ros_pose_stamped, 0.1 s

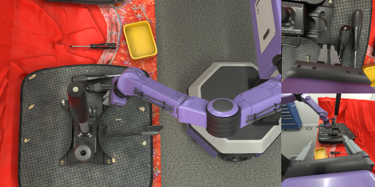R 574 -231 330, 10 96 -26, 98 -4 20, 94. L 650 196 102, 39 -3 -92, -9 -100 0, 11. Camera 616 759 1609, -5 -36 -93, -100 2 5
right_pose: {position: {x: 0.5742, y: -0.2314, z: 0.3301}, orientation: {x: -0.528, y: -0.592, z: -0.492, w: 0.359}}
right_gripper: {position: 0.0940}
left_pose: {position: {x: 0.6503, y: 0.1965, z: 0.1020}, orientation: {x: 0.979, y: -0.042, z: 0.199, w: 0.008}}
left_gripper: {position: 0.0112}

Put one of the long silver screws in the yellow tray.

right_pose: {position: {x: 0.5739, y: -0.2314, z: 0.3304}, orientation: {x: -0.528, y: -0.592, z: -0.492, w: 0.359}}
left_pose: {position: {x: 0.6492, y: 0.1947, z: 0.1184}, orientation: {x: 0.979, y: -0.041, z: 0.199, w: 0.009}}
left_gripper: {position: 0.0004}
